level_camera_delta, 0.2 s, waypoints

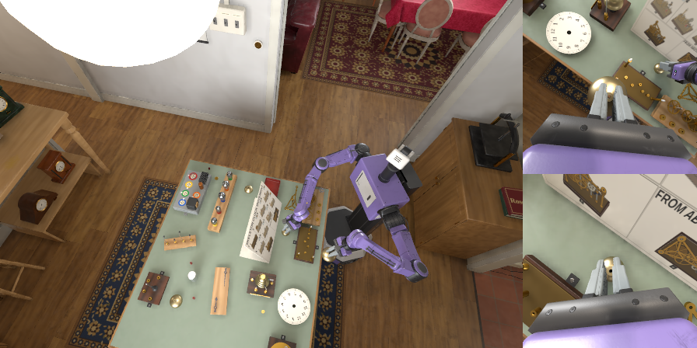R 203 1753 593, -38 89 -24, -54 0 84, 15. L 417 1538 395, -49 86 -12, -23 0 97, 15. Base. Camera 1795, 2 86 50, 100 -3 0

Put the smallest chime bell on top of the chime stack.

R500499500500500500485 L500499500500500500485 B500500500
